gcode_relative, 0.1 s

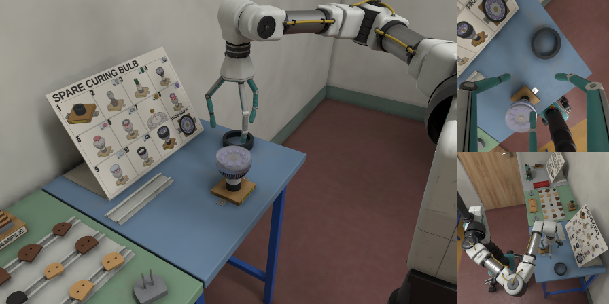R 547 -189 138, 0 1 -100, -95 -32 -1, 111, tips 0 -62 200, 54 31 200, -53 31 200. Base. Camera 100 528 644, 45 -69 -57, -83 -55 0

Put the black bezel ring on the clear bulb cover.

G91 G1 X9.5 Y-16.8 Z-9.6 A0.1 B0.1 C0.3 S111.4
